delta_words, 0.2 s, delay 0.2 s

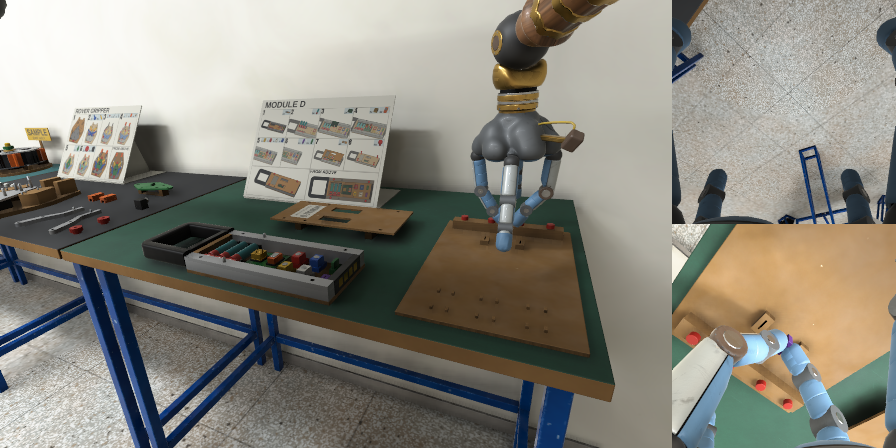R 292 244 630, 4 100 -1, -89 4 46, 0, tips 0 -9 178, 128 0 172, 0 10 179, -130 0 169. L -1096 89 809, 0 100 0, 91 0 -42, 195, tips 0 110 179, 110 0 179, 0 -110 179, -110 0 179. Base. Camera 306, -2 35 93, 100 6 0

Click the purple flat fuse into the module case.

R left 92 up 5 near 25 tipaway 0t500519488i501500499m500471480r512500507 L right 0 B500500500
